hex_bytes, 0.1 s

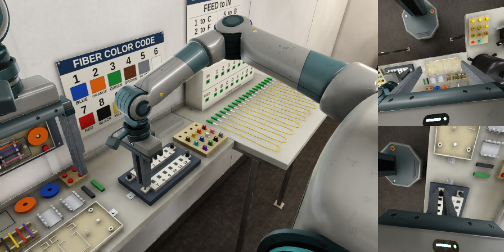R -129 565 544, 0 100 0, -77 0 64, 14. L -230 310 278, 0 100 0, -65 0 -76, 128. Base. Camera 627, 0 56 83, 100 0 0

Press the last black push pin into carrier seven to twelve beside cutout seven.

802802834800800800FFF801804801800800800000800800800
